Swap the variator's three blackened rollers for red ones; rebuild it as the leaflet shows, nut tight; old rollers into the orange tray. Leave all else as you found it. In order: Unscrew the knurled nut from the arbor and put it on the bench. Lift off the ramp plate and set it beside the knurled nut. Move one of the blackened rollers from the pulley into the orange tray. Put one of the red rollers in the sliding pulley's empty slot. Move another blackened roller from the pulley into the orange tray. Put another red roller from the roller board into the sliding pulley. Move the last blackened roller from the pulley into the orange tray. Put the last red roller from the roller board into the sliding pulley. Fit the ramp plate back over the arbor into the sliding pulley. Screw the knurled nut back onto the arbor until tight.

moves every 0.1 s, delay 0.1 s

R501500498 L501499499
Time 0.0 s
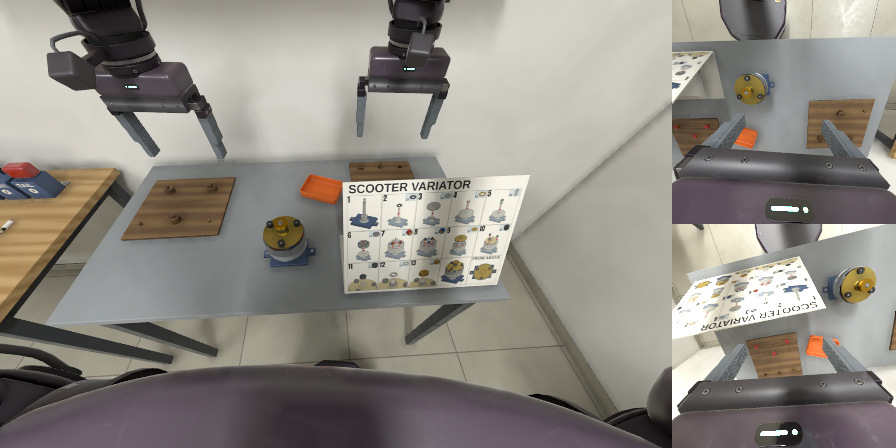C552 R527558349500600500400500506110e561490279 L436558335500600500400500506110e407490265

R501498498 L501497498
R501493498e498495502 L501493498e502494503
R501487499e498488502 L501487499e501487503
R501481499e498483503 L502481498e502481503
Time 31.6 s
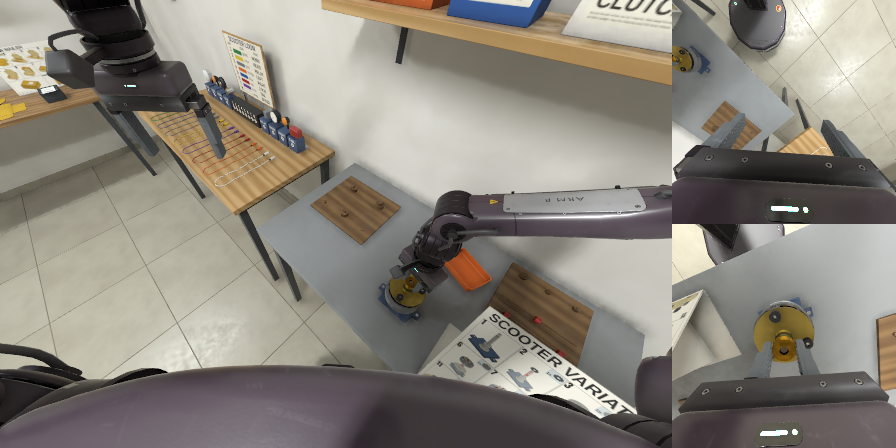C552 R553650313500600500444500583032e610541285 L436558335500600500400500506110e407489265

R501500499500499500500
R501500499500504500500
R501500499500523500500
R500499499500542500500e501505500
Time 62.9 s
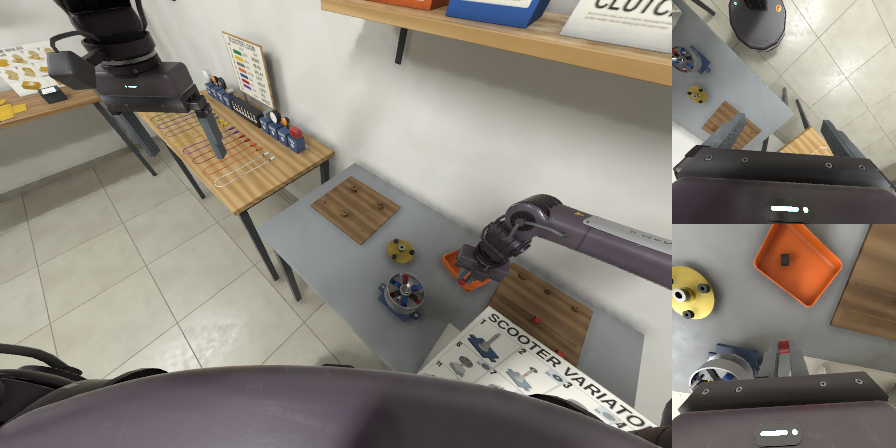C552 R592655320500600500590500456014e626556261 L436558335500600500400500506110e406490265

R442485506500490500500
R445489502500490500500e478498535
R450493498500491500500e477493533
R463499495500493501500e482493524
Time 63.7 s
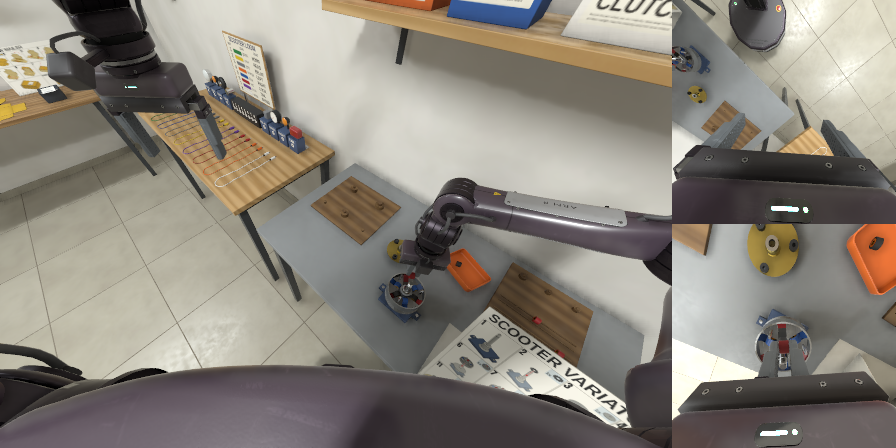C552 R556650321500600500598500479014e613555282 L436558335500600500400500506110e406490264

hold
hold
hold
hold
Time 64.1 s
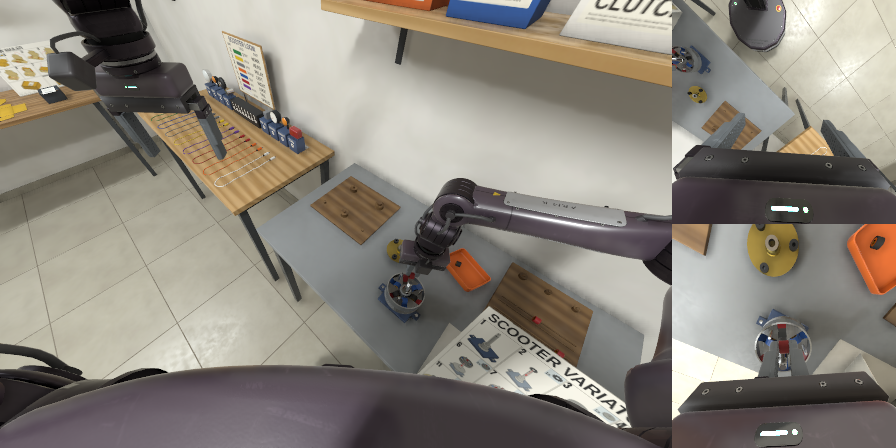C552 R556650321500600500598500479014e613555282 L436558335500600500400500506110e406490265

hold
R501500499
hold
hold
hold
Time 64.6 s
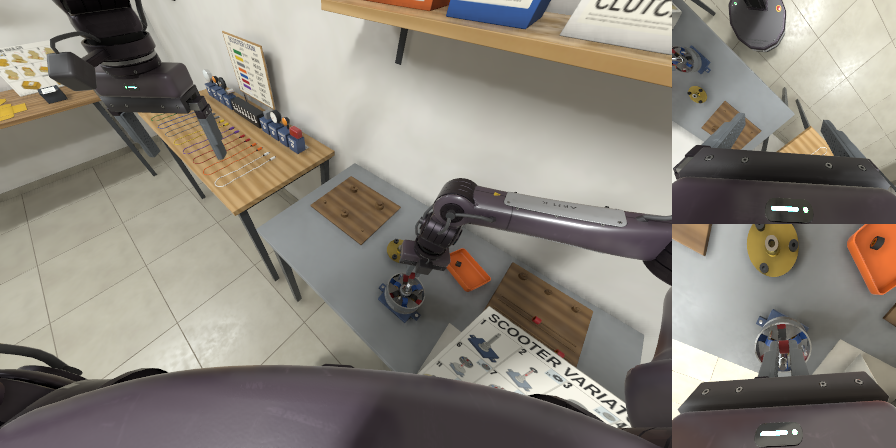C552 R556650321500600500598500479014e613555282 L436558335500600500400500506110e406490265

R499508499500499500500
R499516499
R499517499500498499500
R499514500
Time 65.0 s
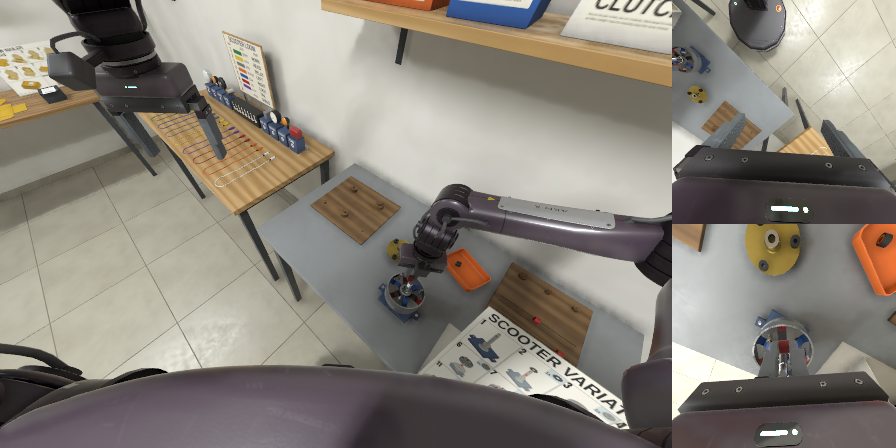C552 R556655321500600500598500480014e612557283 L436558335500600500400500506110e406490265

R498511499
R498507499
R498505499
R498505499
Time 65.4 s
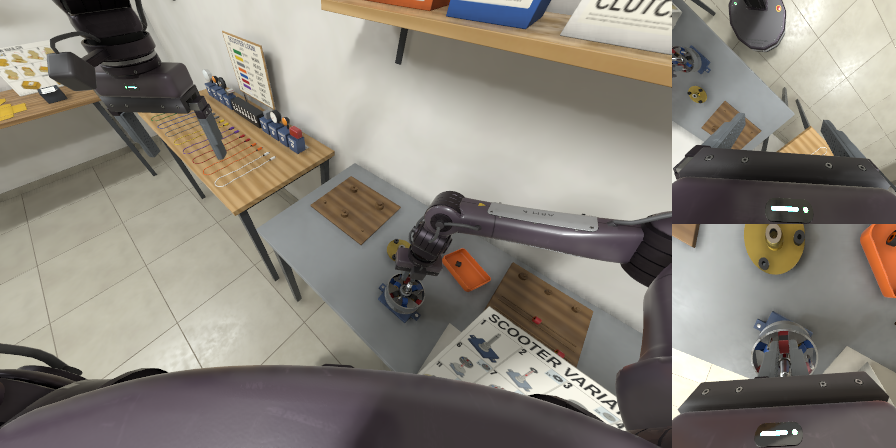C552 R555659321500600500598500481014e610559284 L436558335500600500400500506110e406490265

R498506500
R499506500
R499506499
R500506499
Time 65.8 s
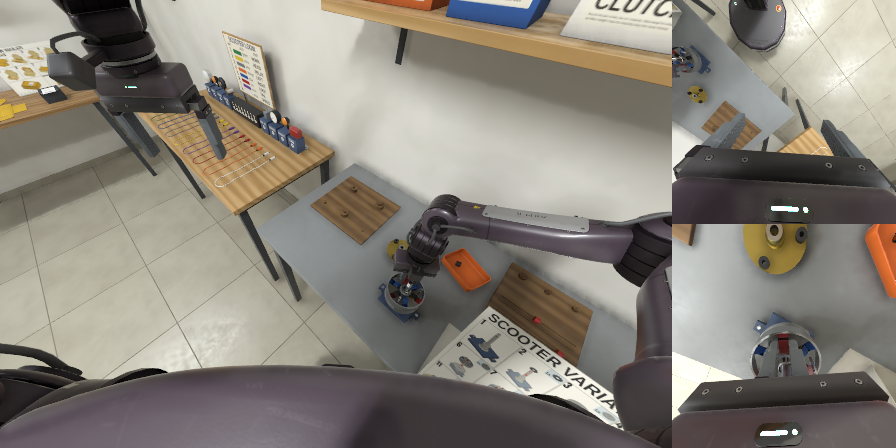C552 R554662322501600500598499481014e610561285 L436558335500600500400500506110e406490265

hold
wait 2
R500500499500500500510
R500500499500500500505
hold
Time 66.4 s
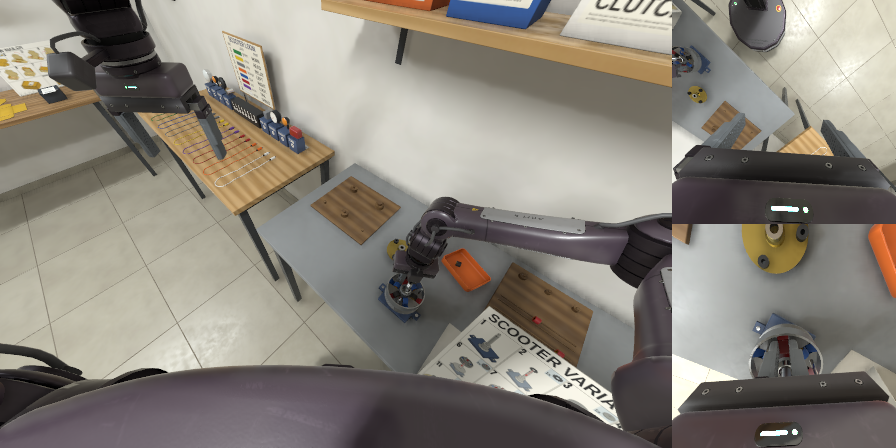C552 R554663322500600500598500481014e609561285 L436558335500600500400500506110e406490265

hold
hold
hold
R500496498
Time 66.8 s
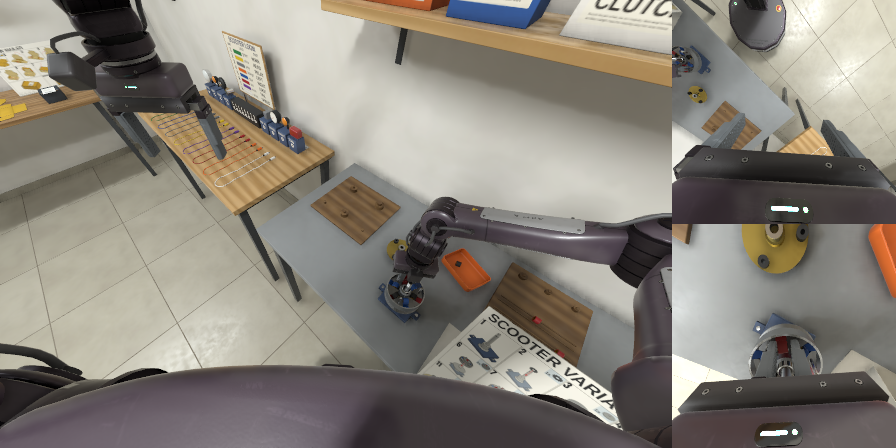C552 R554663322500600500598500481019e609561285 L436558335500600500400500506110e406490265

R501491498
R503485498
R504480498
R503478498500504500500
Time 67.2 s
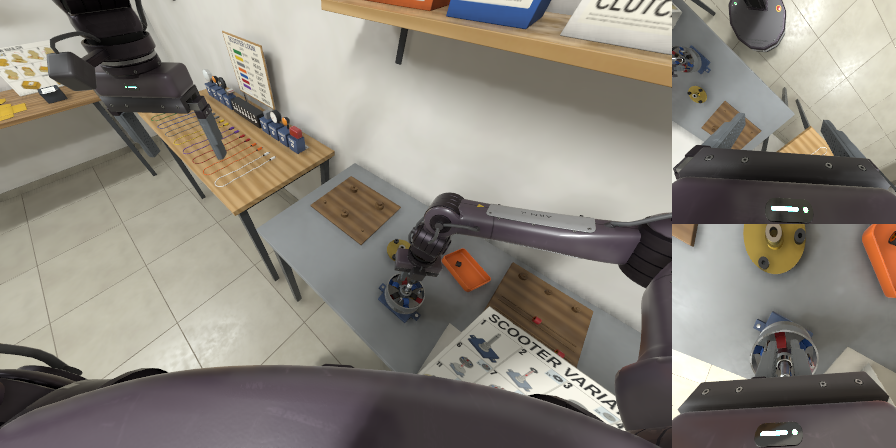C552 R555659321500600500598500481019e611560284 L436558335500600500400500506110e406490264

R501479498500510500500
R498477497500520500500e500490501
R493472494500532500500e500479503
R486475490500540500500e495476508
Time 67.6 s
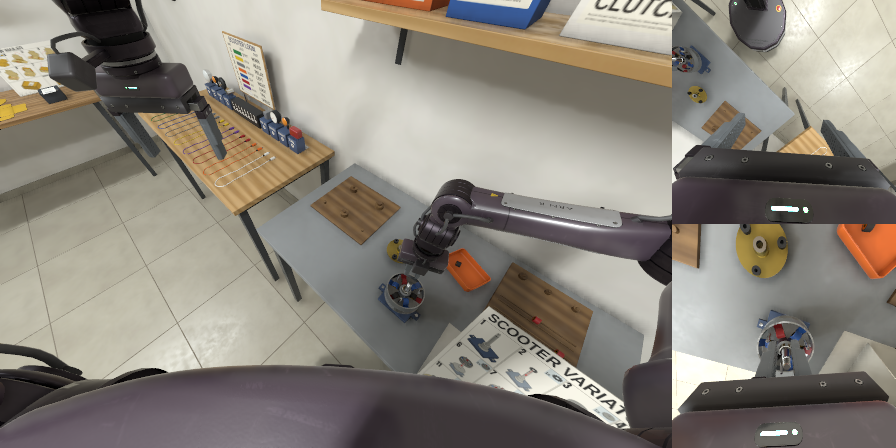C552 R555649321500600500591500459019e612556283 L436558335500600500400500506110e406490265

R479486484500542500500e490482511 Le503500504
R477502482500542500500e489497512
R481517484500541500500e488513511
R488522489500535500500e491517508
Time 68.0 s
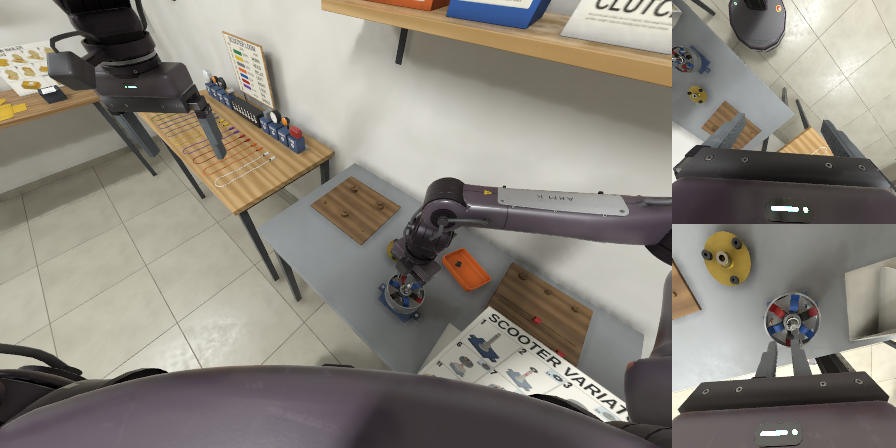C552 R547646315500600500549500413019e610549286 L436558335500600500400500506110e406490265

R495519495500526500500
R498512498500516500500
R500504499
hold
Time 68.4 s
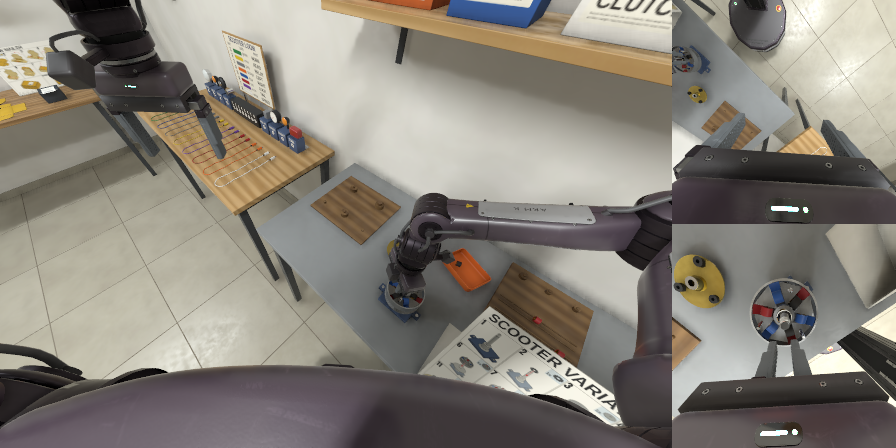C552 R544653312500600500517500401019e607555288 L436558335500600500400500506110e406490264

hold
hold
R500509497500495500500
R501517495500491500500
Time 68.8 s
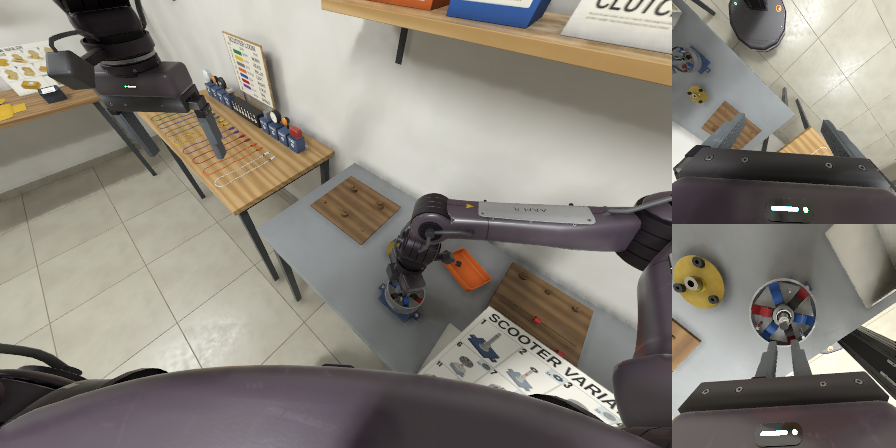C552 R544653313500600500518500402019e607555288 L436558335500600500400500506110e406490265

R501516495500493501500
R501511496500496501500
R501508497
R501506496
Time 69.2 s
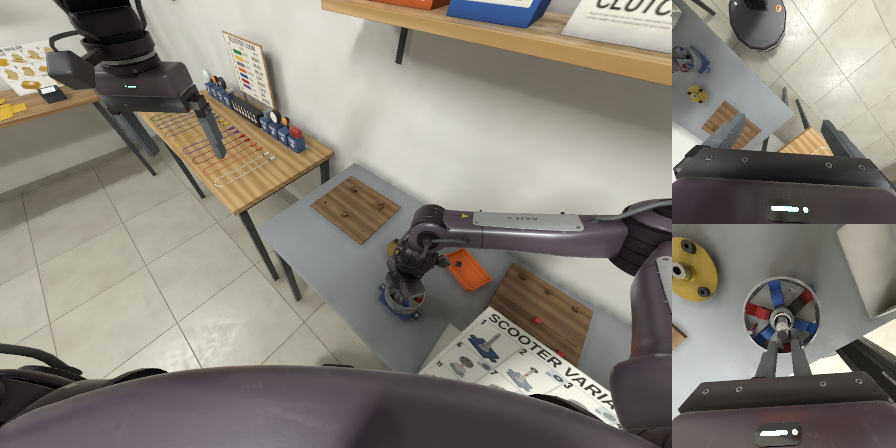C552 R544660311500600500527500404019e607558288 L436558335500600500400500506110e406490265

R501506496
R501506497
R501505497500499500500
R501504498
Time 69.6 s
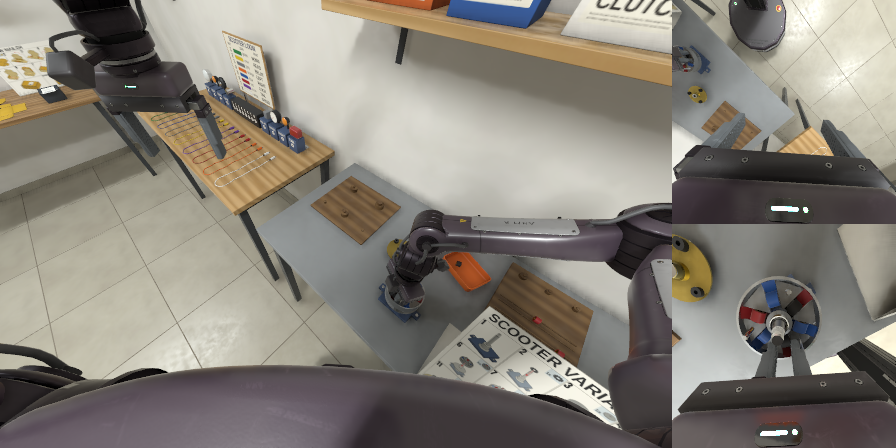C552 R545662310500600500527500404019e607559288 L436558335500600500400500506110e406490265

R501503498500496500500
R500501499500493500500
R500500499500492500500
R500500499501493500500
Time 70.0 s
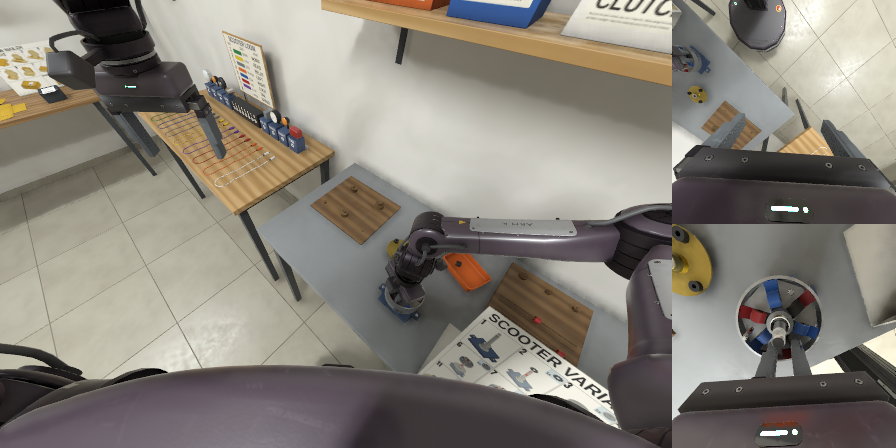C552 R545663310500600499534500406019e607560288 L436558335500600500400500506110e406490265

hold
R501500499500499500500
hold
R501500500500500500492
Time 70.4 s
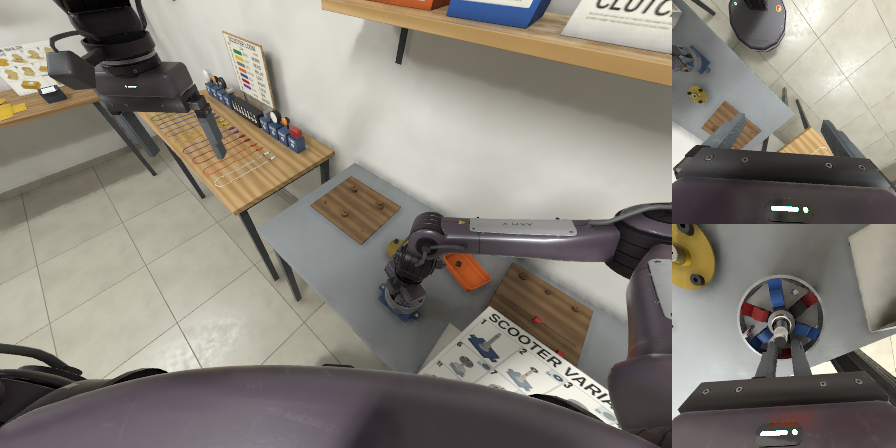C552 R545663310500600500539500408019e607560288 L436558335500600500400500506110e406490265

hold
hold
R500500499
hold
hold
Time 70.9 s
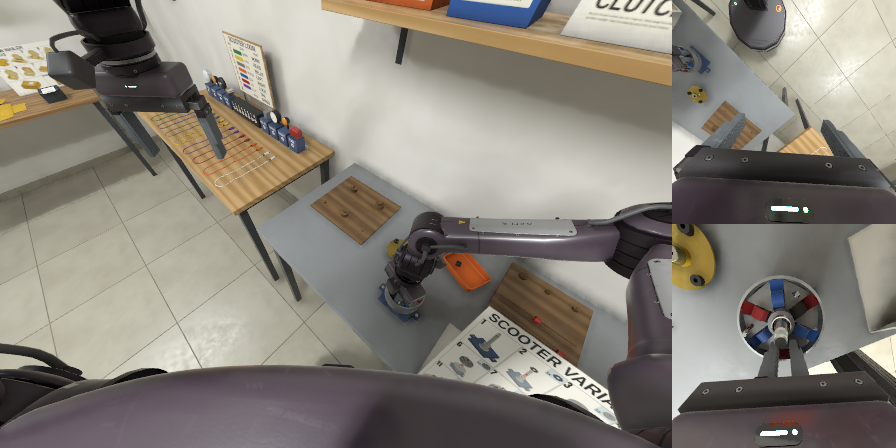C552 R545663310500600500539500408014e607560288 L436558335500600500400500506110e406490265

hold
hold
R500493499
R500486500e501490501
R500481500
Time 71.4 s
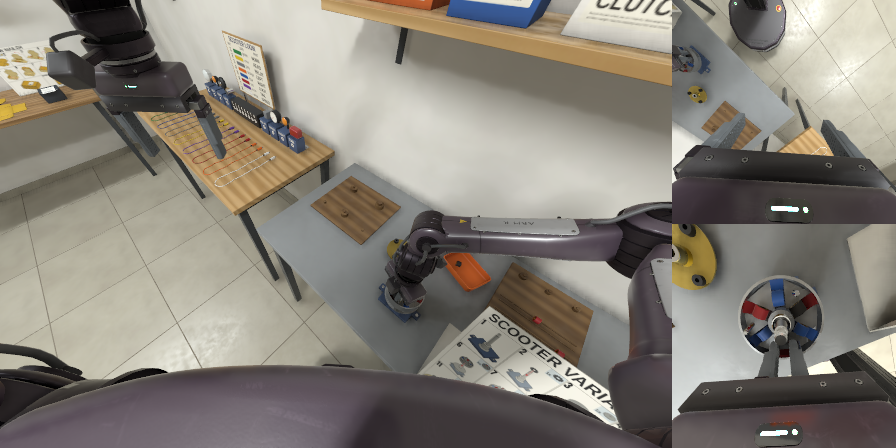C552 R545661310500600500539500408014e607559288 L436558335500600500400500506110e406490265

R500479500
R500476501
R501473501500499500500
R506468502500497500500
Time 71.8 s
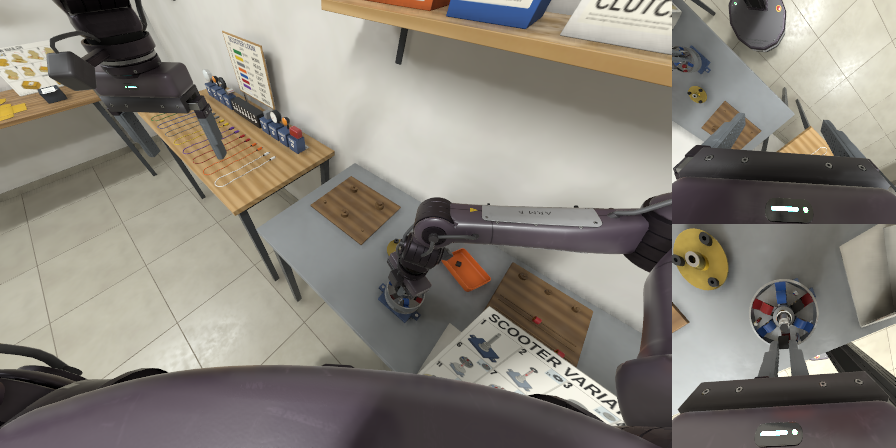C552 R545650311500600500540500408014e609553287 L436558335500600500400500506110e406490265

R513465505500496500500e508475492 Le502500503
R525471509500495500500e512474486
R538481513500494500500e517482479
R546494516500494500500
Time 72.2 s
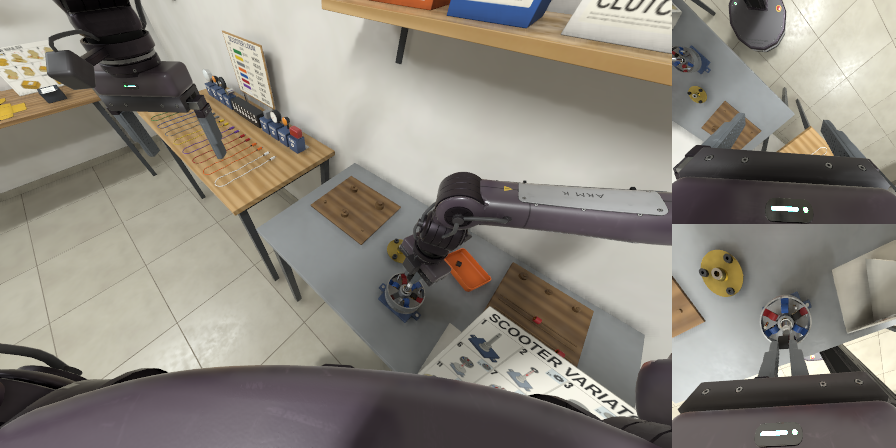C552 R556638315500600500546500411014e615543280 L436558335500600500400500506110e407490265

R548506518500493500500
R548515518500493499500
R546518518500494499500
R545521517500494500500
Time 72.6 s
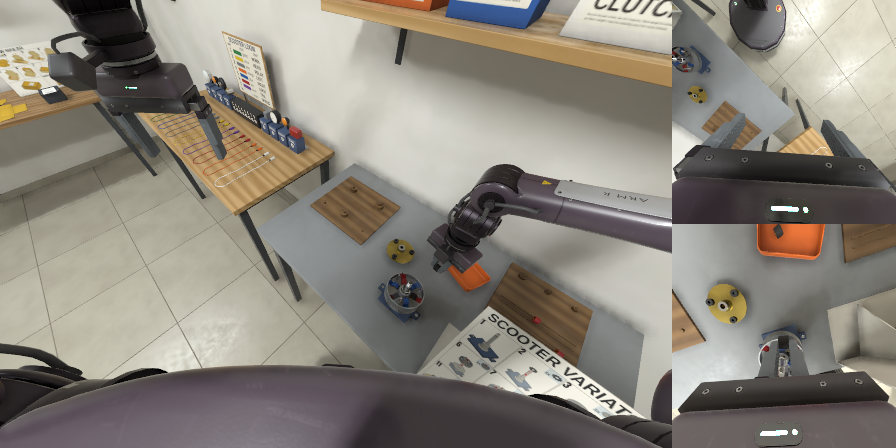C552 R574642323500600500554500416014e620544273 L436558335500600500400500506110e406490265

R544523517501494500500
R543525516501494499500
R542527515501493499500
R540528515501493500500
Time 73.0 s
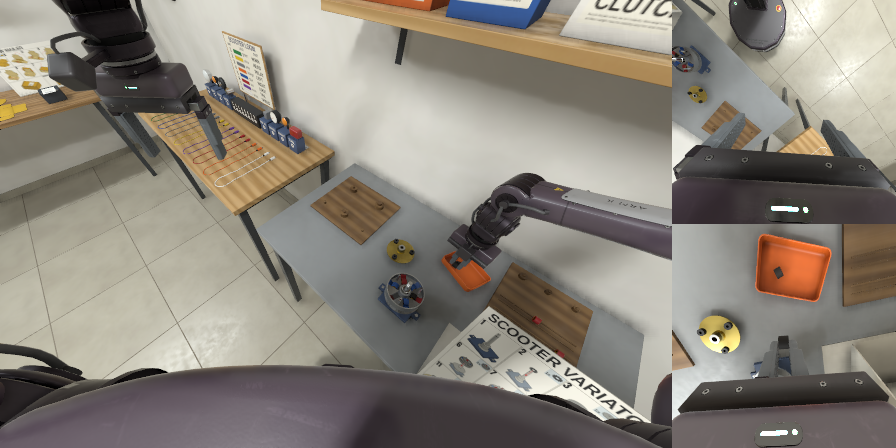C552 R596655331500600500563500422014e621549271 L436558335500600500400500506110e406490265

R540529515500494500500
R538529515500494499500
R533528513501494499500
R524523509501496500500
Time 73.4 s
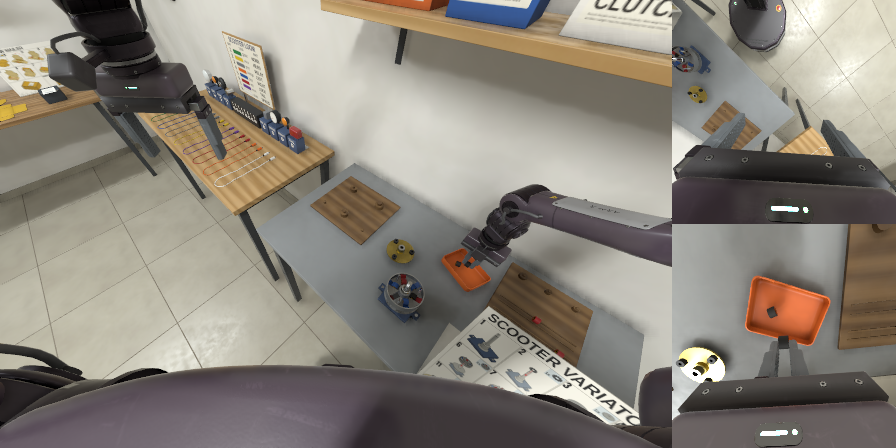C552 R613669338500600499570500429014e617555277 L436558335500600500400500506110e406490264

R514516505501497500500
R506508501
hold
hold
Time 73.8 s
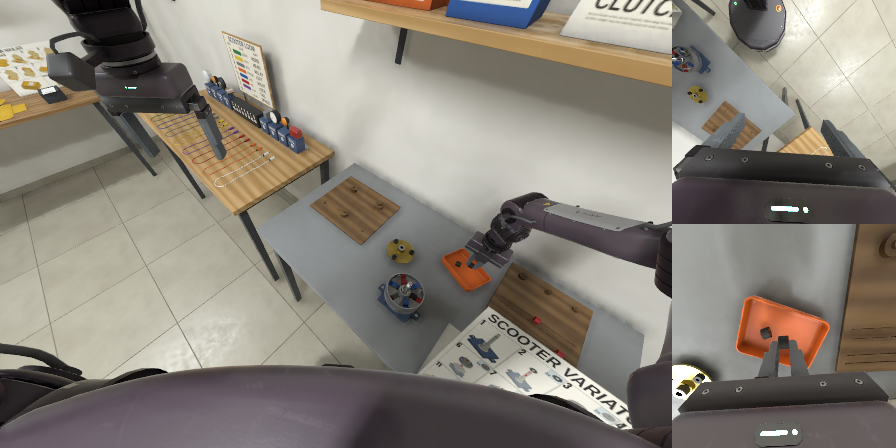C552 R617673339500600500572500431014e615558279 L436558334500600500400500506110e406490264

hold
hold
hold
R499505498
R500511497
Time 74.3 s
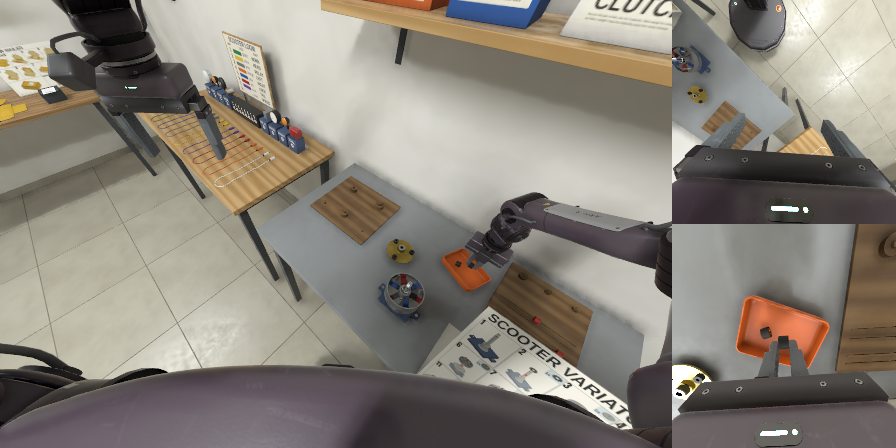C552 R617674340500600500572500431014e615559279 L436558335500600500400500506110e406490265

R500513497
R499513498
R499512499
R499510499500500500512
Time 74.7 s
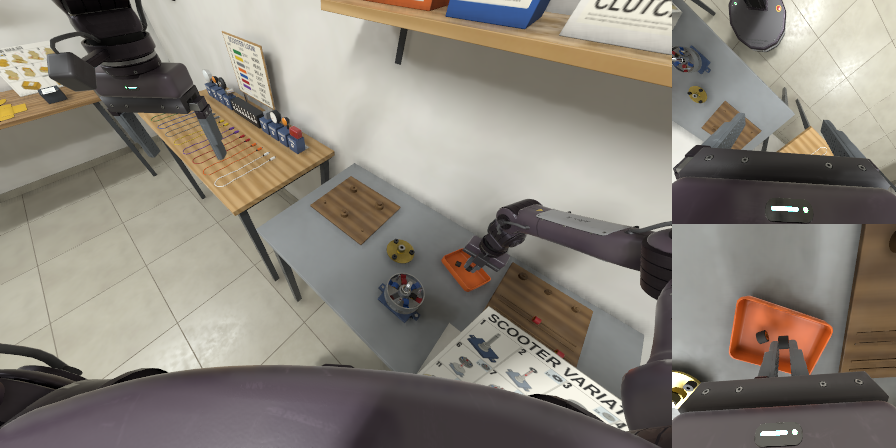C552 R617679339500600500572500431014e613562280 L436558335500600500400500506110e406490265

R498505499
hold
hold
hold
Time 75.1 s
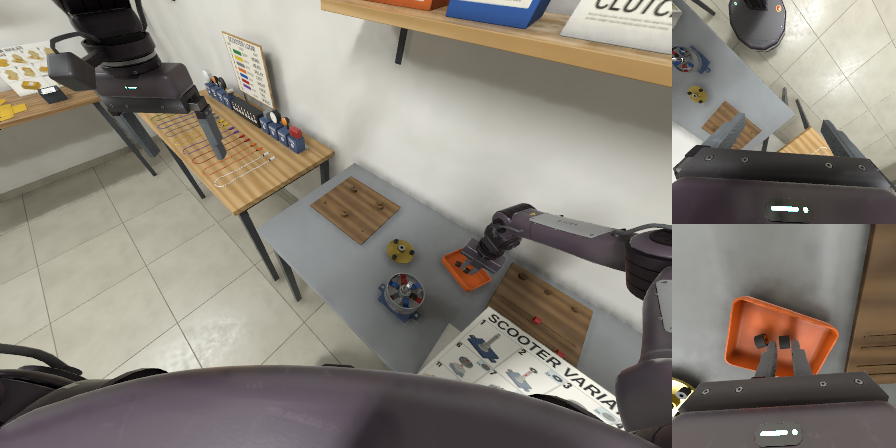C552 R617682339500600500572500431026e612564281 L436558335500600500400500506110e406490264

hold
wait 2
R500489499
R501480497
R505480491
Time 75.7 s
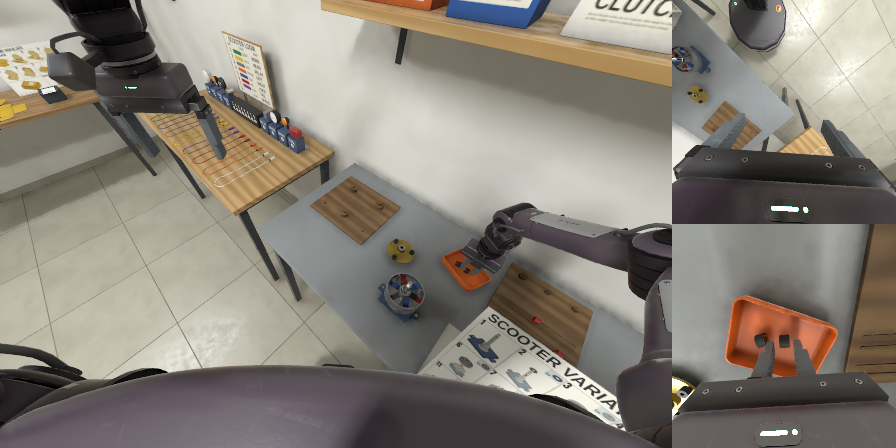C552 R617681339500600500572500431026e613563280 L436558335500600500400500506110e406490264

R512485484e510486491
R522488473e516489481
R530490463500501500500e521494468
R536493457e521497463
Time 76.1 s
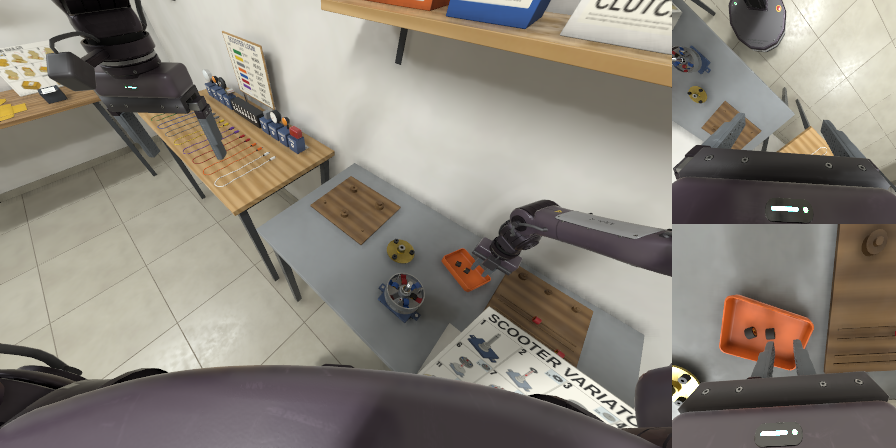C552 R623673332500600500572500431026e619556273 L436558334500600500400500506110e406490264

R539495454
R539496454
R538497456500501500500
R534500458
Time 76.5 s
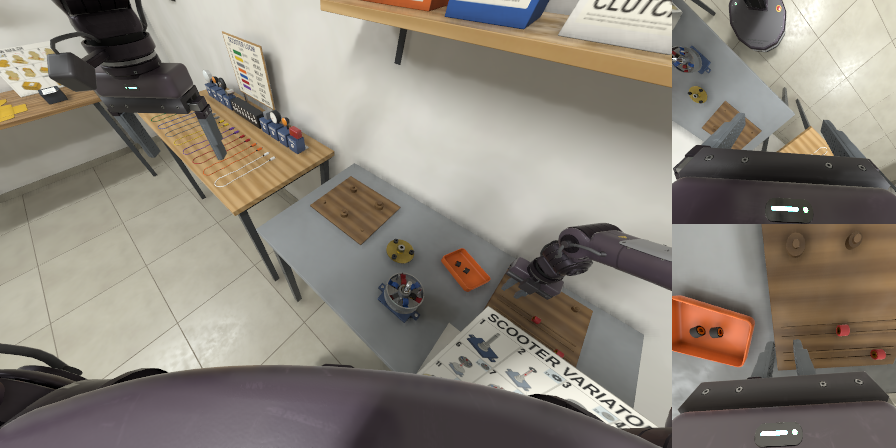C552 R642671311500600500571500430026e629554252 L436558335500600500400500506110e405490265

R531503461
R524505471
R516505481
R507503490
